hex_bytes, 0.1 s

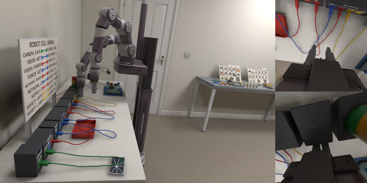R -390 479 1296, 1 100 0, -15 0 99, 11. L -250 372 1120, 0 100 0, -14 0 99, 35. Base. Camera 1322, 3 29 96, 99 -12 0

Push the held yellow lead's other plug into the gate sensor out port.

81D7FE7FF800800800FFF800800800800800800A1D800800800
